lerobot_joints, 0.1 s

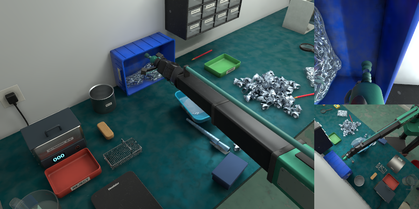R joints -33 80 231 231 120 -14 -46, 967 637 158, 70 71 -5, -16 22 96, 40. Torso joints 579. Camera -62 425 798, 73 12 -68, 13 -99 -4
{"j1.pos": -32.6, "j2.pos": 80.1, "j3.pos": 230.6, "j4.pos": 230.6, "j5.pos": 119.7, "j6.pos": -14.4, "j7.pos": -46.4, "grip.pos": 100, "t1.pos": 578.8}

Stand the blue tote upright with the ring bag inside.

{"j1.pos": -33.1, "j2.pos": 80.2, "j3.pos": 246.8, "j4.pos": 246.8, "j5.pos": 123.4, "j6.pos": -14.3, "j7.pos": -49.7, "grip.pos": 100, "t1.pos": 578.8}
